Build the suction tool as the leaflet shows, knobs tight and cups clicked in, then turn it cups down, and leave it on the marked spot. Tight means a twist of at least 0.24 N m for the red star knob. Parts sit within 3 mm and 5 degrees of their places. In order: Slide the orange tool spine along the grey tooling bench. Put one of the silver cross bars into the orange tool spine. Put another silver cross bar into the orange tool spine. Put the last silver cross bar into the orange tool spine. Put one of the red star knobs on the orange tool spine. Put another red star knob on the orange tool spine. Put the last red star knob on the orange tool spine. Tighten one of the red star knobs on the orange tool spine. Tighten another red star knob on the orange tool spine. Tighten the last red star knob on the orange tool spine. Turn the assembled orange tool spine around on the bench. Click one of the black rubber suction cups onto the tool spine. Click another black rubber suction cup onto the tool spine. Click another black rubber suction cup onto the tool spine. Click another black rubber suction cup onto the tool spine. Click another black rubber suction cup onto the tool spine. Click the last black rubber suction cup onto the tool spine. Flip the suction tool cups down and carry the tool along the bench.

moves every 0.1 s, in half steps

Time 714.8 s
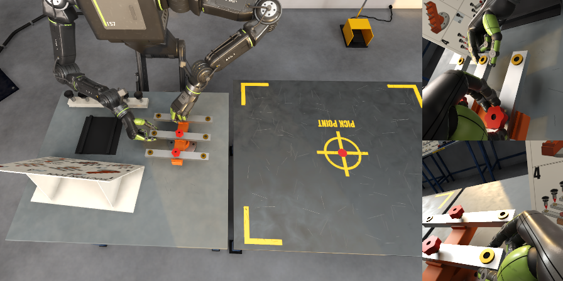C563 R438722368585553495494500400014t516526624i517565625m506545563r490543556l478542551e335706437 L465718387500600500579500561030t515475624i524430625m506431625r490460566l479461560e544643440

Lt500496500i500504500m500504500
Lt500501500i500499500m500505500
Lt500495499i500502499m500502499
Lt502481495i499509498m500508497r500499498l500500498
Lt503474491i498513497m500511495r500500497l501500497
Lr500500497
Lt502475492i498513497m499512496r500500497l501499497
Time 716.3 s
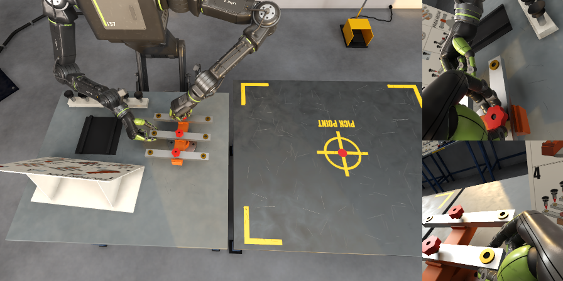C563 R438722368585553495494500400014t516526624i517565625m506545563r490543556l478542551e335707437 L465718387500600500599500512024t516472624i524433625m505434625r490459557l478459552e542643433

L496496504500566500500t502468487i498516495
L496496504500566500500t502467486i497517494m500515493r499498499
L496496504500566500500t502466485m501516493
L494496503500566500500
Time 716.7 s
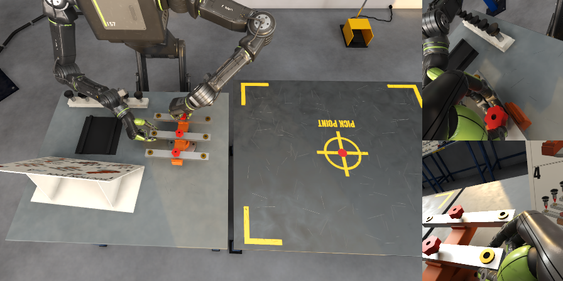C563 R438722368584553495494500400014t516526624i517565625m506545563r490543556l478542551e335707437 L465718387499600500595501469024t516472624i524433625m505434625r490458556l478458551e537646424

L494496506500566497500e466504446
L494496506500566497500e464500448
L496496507501566499500t499466486m499514494e463498449
L497496506500564500500
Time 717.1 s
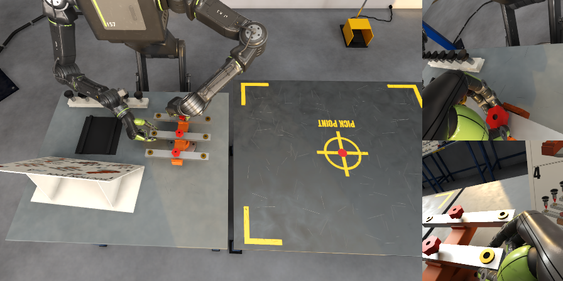C563 R438722368585553495494500400014t516526624i517565625m506545563r490543556l478542551e335707437 L465718387499600500565501424023t521473624i523433625m506436624r490457556l478458551e530646413

L499496507499544499500t495465485
L499496507500520497500
hold
Lt492465485m501511495
